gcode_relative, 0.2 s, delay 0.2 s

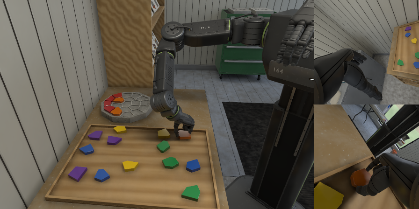R 387 -271 30, 0 0 -100, -94 35 0, 28, tips 12 11 105, 12 67 105, 6 37 53, -8 35 48, -18 34 44. L 409 43 440, 0 0 -100, -100 0 0, 81, tips 13 10 103, 18 -89 104, 3 -90 105, -11 -90 102, -24 -88 86. Base. Camera 925 204 586, -55 -66 -51, -76 65 -1

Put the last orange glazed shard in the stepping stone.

T1 G91 G1 X4.7 Y-18.6 Z15.9 A0.0 B-0.1 C-9.2 S13.6
T1 M100 (ring) -1.0 0.9 -0.7
T1 M100 (little) -0.3 0.9 -1.0
